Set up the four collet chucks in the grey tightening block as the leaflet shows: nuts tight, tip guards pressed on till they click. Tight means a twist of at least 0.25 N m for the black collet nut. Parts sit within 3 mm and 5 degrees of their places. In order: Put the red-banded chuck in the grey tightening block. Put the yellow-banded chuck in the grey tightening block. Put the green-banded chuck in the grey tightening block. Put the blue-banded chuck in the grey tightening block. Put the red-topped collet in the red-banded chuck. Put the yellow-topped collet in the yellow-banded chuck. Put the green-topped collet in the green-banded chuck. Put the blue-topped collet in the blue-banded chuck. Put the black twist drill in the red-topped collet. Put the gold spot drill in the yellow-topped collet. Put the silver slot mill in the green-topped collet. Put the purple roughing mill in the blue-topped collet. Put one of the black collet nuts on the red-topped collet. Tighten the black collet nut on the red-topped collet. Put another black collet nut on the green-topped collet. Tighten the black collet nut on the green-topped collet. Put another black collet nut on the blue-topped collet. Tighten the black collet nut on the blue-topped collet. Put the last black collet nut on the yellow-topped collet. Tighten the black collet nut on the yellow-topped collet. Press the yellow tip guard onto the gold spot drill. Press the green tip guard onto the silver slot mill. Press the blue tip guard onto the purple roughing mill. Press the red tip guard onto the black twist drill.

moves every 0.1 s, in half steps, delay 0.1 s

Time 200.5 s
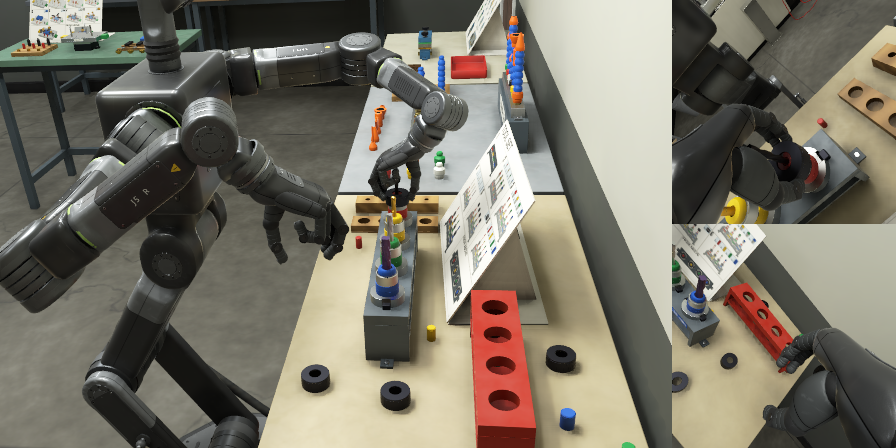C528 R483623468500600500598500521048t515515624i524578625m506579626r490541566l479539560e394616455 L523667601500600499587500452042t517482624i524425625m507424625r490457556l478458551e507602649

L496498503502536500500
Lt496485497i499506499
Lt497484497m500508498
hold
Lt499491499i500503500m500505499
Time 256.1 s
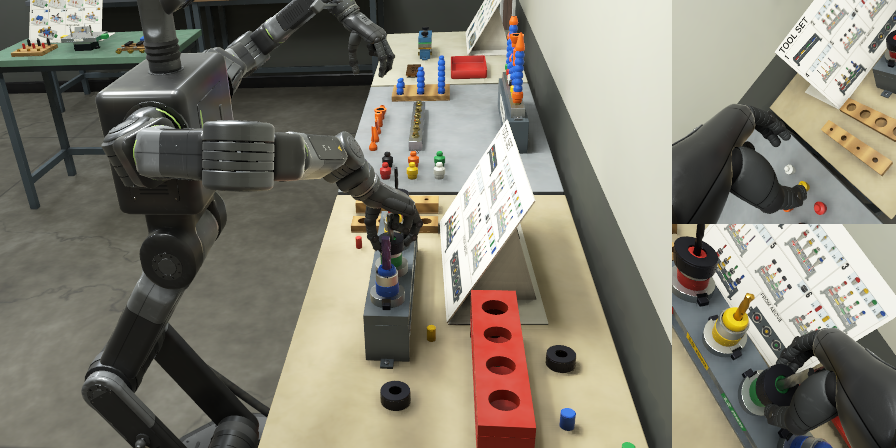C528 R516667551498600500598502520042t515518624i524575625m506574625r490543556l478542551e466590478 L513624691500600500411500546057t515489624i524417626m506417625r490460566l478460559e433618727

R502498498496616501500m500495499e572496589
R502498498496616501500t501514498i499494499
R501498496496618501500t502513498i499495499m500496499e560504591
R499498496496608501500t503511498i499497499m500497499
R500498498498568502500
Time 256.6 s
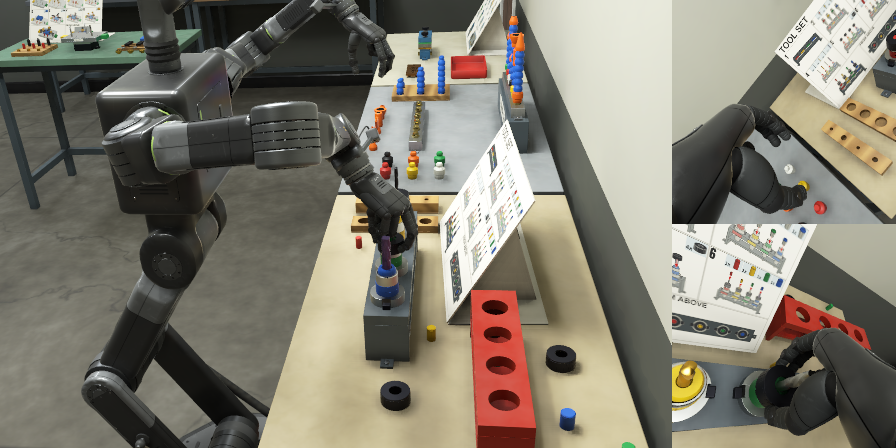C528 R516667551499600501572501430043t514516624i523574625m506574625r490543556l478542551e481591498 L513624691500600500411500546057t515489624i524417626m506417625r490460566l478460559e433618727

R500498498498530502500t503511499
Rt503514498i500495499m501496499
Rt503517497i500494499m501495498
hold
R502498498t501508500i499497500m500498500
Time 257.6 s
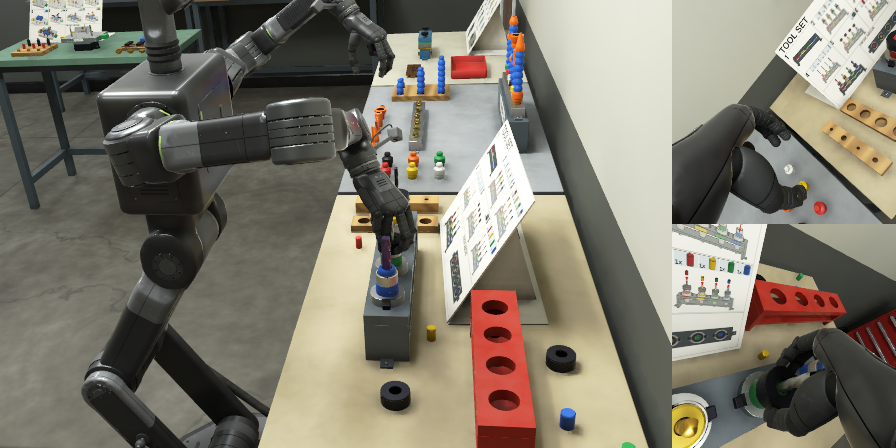C528 R517667551498600500568502426048t514513625i523576625m506576625r490543556l478542551e480591497 L513624691500600500411500546057t515489624i524417626m506417625r490460566l478460559e433618727

R498498498502390500500e445490419
R498500498504384501500
R498498498504386499500t501501500m500502500r500499502l500499502e431500418
R498498498504390499500r500499504l500499503
R498498500504398499500t501502500i501501500m501501500r500497505l501498506e450484458
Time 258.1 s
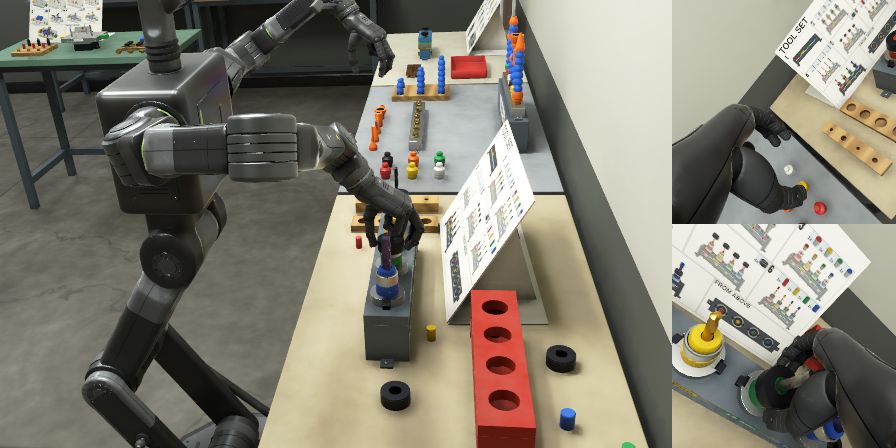C528 R517668551497600500600503509051t514513625i523578625m506579625r490542557l478541552e465590478 L513624691500600500411500546057t515489624i524417626m506417625r490460566l478460559e433618727

R500498500504416499500r500499506l501499504
R500498500504432499500l500500503
R500498498502440500500r500501503l500500502e492480501
R502498498502442500500r500500502e495502495
R502498498502442500500r500500502e498542484
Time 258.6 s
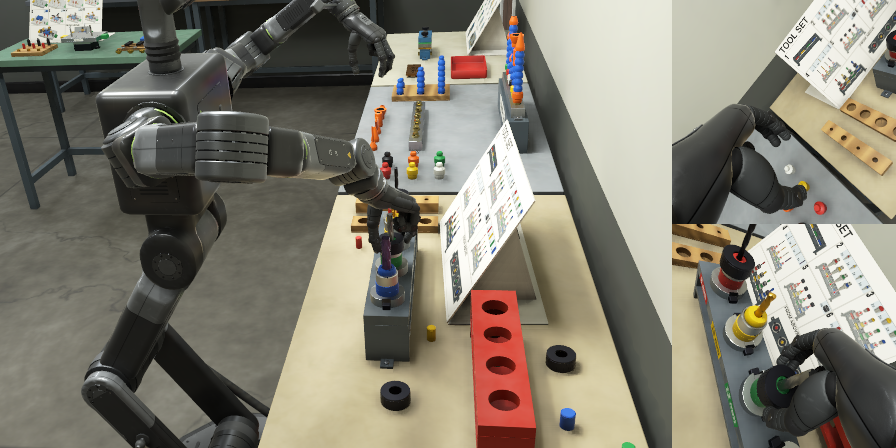C528 R516667551498600499573502568050t515514625i524579625m507579625r490541564l478540558e461586475 L513624691500600500411500546057t515489624i524417626m506417625r490460566l478460559e433618727

R499500496502440500500l500500501e497574474
R499498496502438500500r500500501
R500498498502430500500
R498500500502420500500l501499501
R498500500504408499500
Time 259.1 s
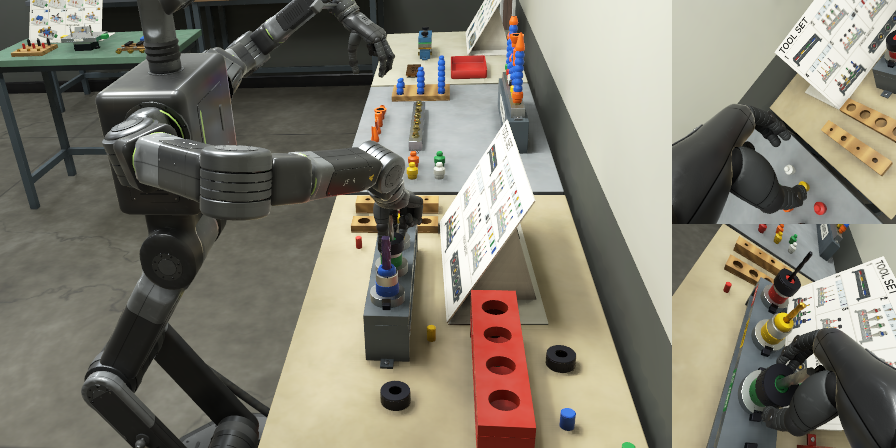C528 R516667551498600499520501598050t515514625i524579625m507579625r490540566l478540559e463602473 L513623691500600500411500546057t515489624i524417626m506417625r490460566l478460559e433618727

R498500498504396499500e555536547
R498498498502388500500
R498498498502384500500
R498500498502384500500e566510586
R497500496502382500500
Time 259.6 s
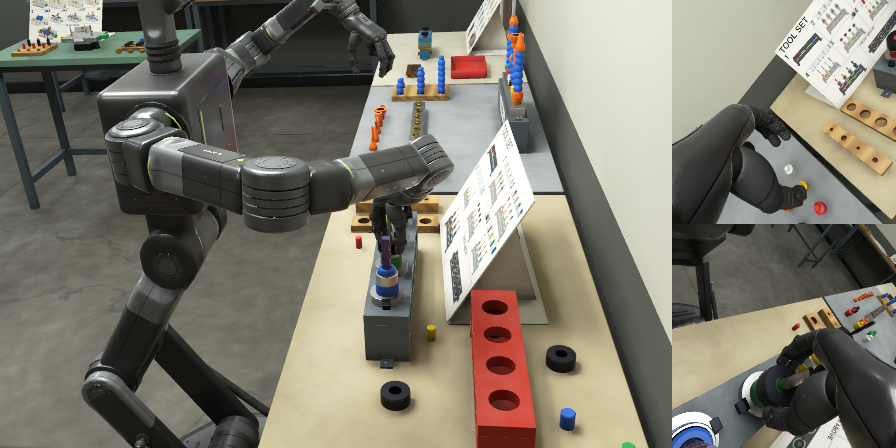C528 R516667552498600501433498574050t515514625i524579625m507579625r490540566l479539560e477609488 L513624691500600500411500546057t515489624i524417626m506417625r490460566l478460559e433618727

R499498496500382500500e553494592
R499498496500382500500
R499498496500384498500e537474580
R499500496500384498500e526458571
R499498496500394498500e518458556
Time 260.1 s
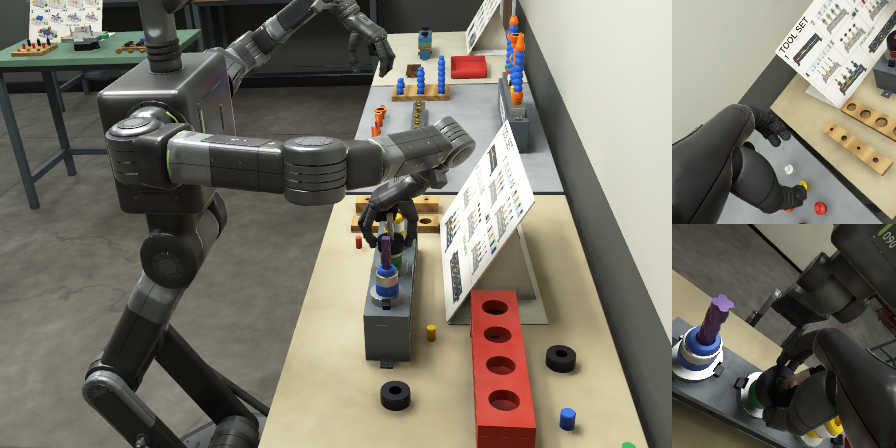C528 R516667551497600502400497494050t515514625i524579625m507579625r490540566l479539560e487605507 L513624691500600500411500546057t515489624i524417626m506417625r490460566l478460559e433618727

R499498496500430498500
hold
hold
R497498496498500500500
R498498498
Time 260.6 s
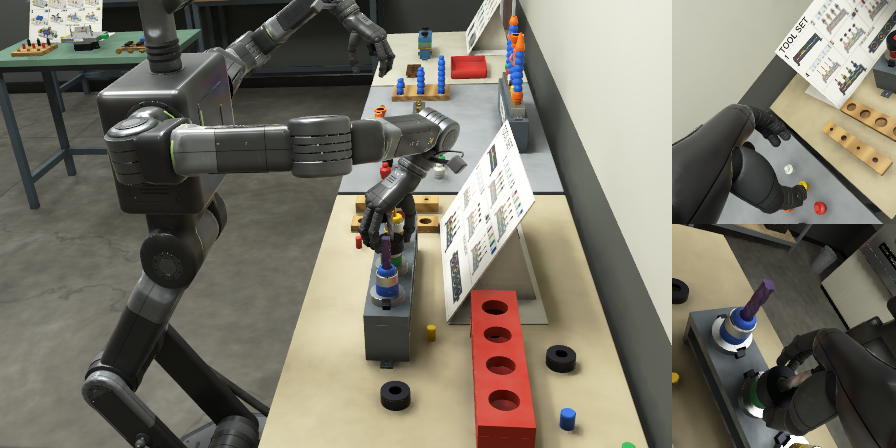C528 R516667551498600501411498455050t515514625i524579625m507579625r490540566l479539560e488602511 L513624691500600500411500546057t515489624i524417626m506417625r490460566l478460559e433618727

hold
R498498500i500495500m500495500
R498496500
R498496500500514500500i500495500m500495500
R498496500500536498500i500495500m499500500
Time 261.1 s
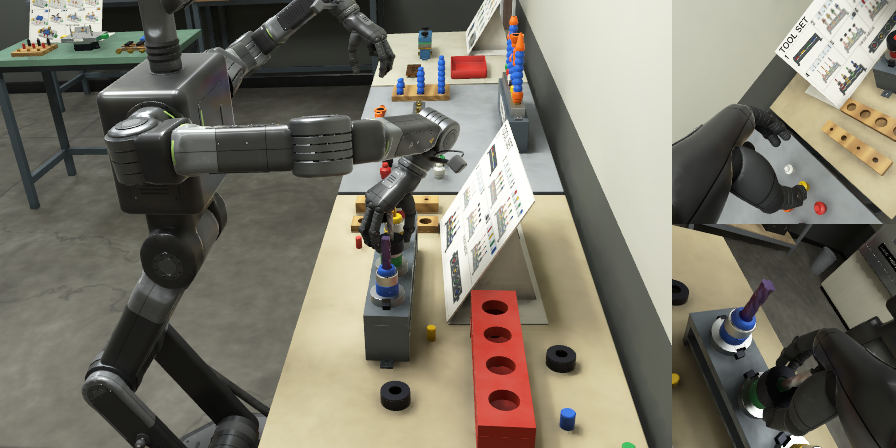C528 R516667551497600500410498456047t515514625i524575625m507576625r490540566l479539560e488602511 L513624691500600500411500546057t515489624i524417626m506417625r490460566l478460559e433618727

R498498498500564498500t500510499i499496500m500496499r500500499l500500499e493504477
R498500500500590500500t502525495i498489498m500488497r500500497l500500498
R500500500498608500500t503537489i497482495m499482494l501500497e481508446 Le500504500
R500500500498614500500t504538488i498481495m499481493r500500497
R498498500498616500500t503539487i498478494m499479493r500500497l501501497e459500419
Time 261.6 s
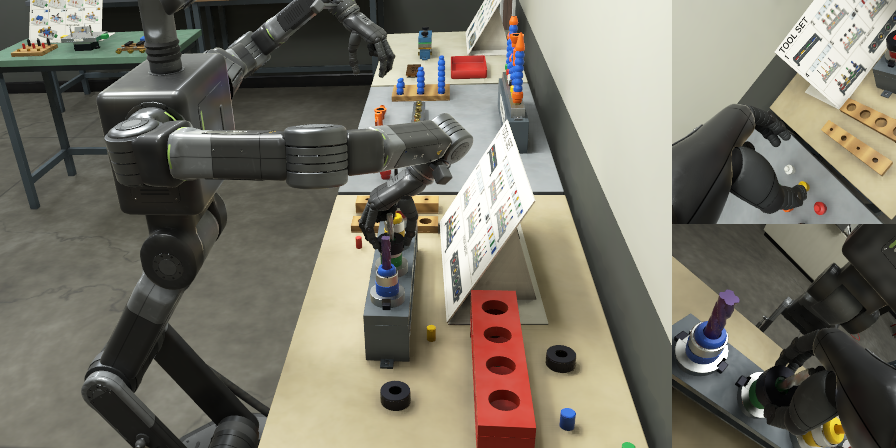C528 R516667551498600499402498522041t515518624i524574625m506575625r490540563l479539557e484604501 L513623691500600500411500546057t515489624i524417626m506417625r490460566l478460559e433618727

R498498500500614500500r500500497
R500500500498616498500t503538487i497479494r500500497l500500498e444484415
R500500500498614498500t502533491i497483496m500483495r500500497l500500498
R500500498500614500500t502532491i497484496m500484495l500500498e436472426
R502500498500616500500t502531491i497485496m500485495r500501497l500501498
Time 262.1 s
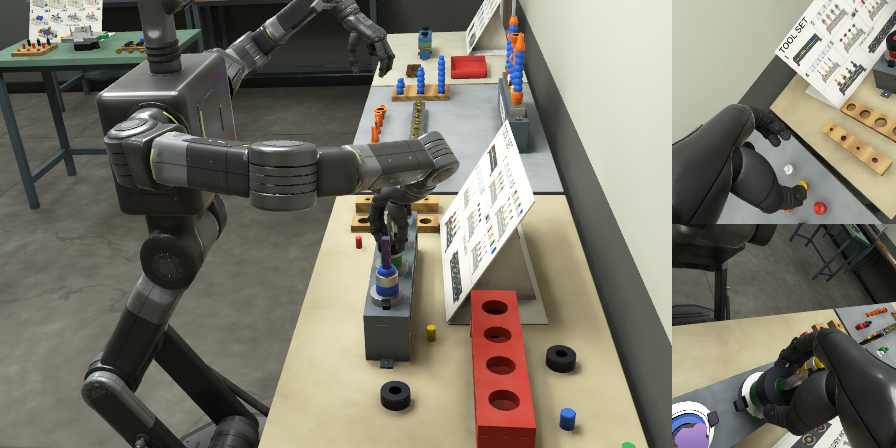C528 R516667552498600499464500593041t515517625i525573625m506574625r490540559l479540553e471601481 L513623691500600500411500546057t515489624i524417626m506417625r490460566l478460559e433618727

R502500498500604500500t502528493i498486497m500486496
R502500498500582498500t502526493i498487497m500487496l500501499e465452478
R502500498498566498500t502526494r499501499l500501499
R502500498498562500500t502522496i499490498m500489498e486448504
R502500498498560500500t501519496i499491498m500491498r500502499e491456507
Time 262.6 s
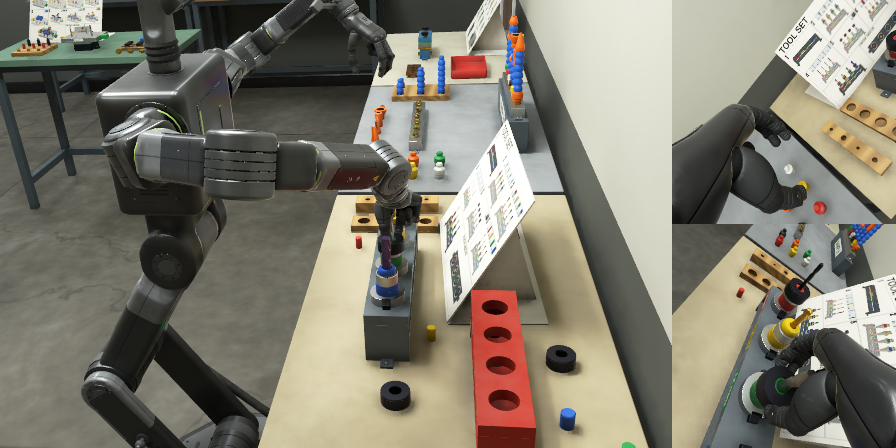C528 R516667552498600500538501593042t515517624i524573625m506574625r490541556l478541551e462589475 L513623691500600500411500546057t515489624i524417626m506417625r490460566l478460559e433618727

R499500496498558500500t502522495i498490498m500490497e493460509
R499500496498556500500t502523495i498490498e497472508
R500500498498558502500t503526495i498488498m499488497e500498500
R500500498498560502500t504534491i498484496m499483495e503520494
R499500496498562500500t506537488i498482495m499482494
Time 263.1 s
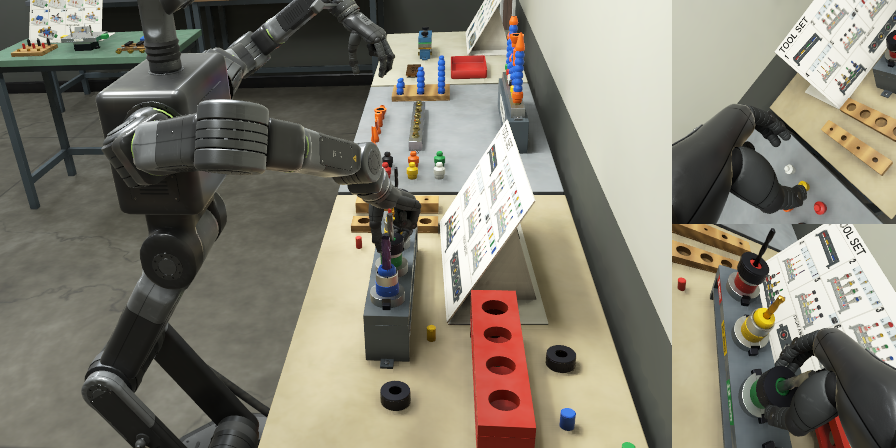C528 R516667552497600500577502564042t513517624i524572625m506574625r490543556l478542551e461586475 L513624691500600500411500546057t515489624i524417626m506417625r490460566l478460559e433618727

R501500496498564500500t507536489
R501500496498564500500i497483496
R501498496498558500500t509534490i496484496m500483495
R501498496498542500500t510531491i496486496m500484495
R500500498500496500500t512530492
